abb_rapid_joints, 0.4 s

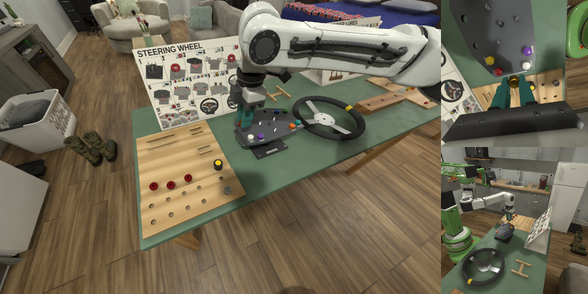R joints 56 92 -85 119 94 -93 -23, 807 -35 144, -1 1 -100, -100 6 1, 22. Torso joints 388. Base. Camera 512 166 447, 58 -24 -78, -39 -92 0
MoveAbsJ [55.6,91.7,-85.3,118.9,94.2,-93.2,-23.0], vmax, fine, tool0;
g_MoveTo 21.7;
Set_torso [388.1];
Set_base [0.0,0.0,0.0];

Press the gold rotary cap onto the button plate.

MoveAbsJ [55.8,90.8,-86.6,104.1,91.6,-92.9,-40.8], vmax, fine, tool0;
g_MoveTo 12.4;
Set_torso [389.9];
Set_base [-0.1,0.0,0.0];
